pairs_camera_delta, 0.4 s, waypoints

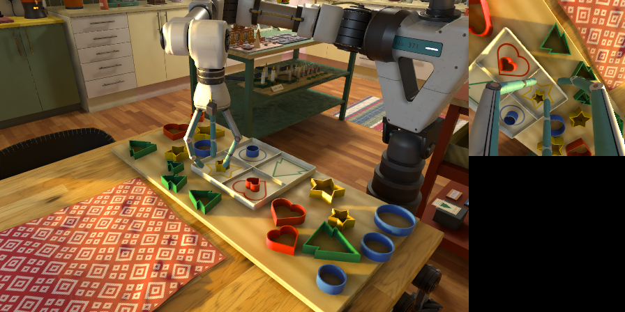R -53 10 842, -1 87 50, -89 -23 39, 53, tips 0 -33 199, 29 16 199, -28 17 199. Base. Camera 503, 1 -87 -50

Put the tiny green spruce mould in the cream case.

position x=-101 y=-12 z=+42 rotation rx=+0.0 ry=+8.9 rz=+4.9 grip=-1 thumb thumb_x=+0 thumb_y=+1 thumb_z=+0 index index_x=+0 index_y=+0 index_z=+0 middle middle_x=+0 middle_y=+0 middle_z=+0 | base forward=+0 left=+0 turn_left=+0.0
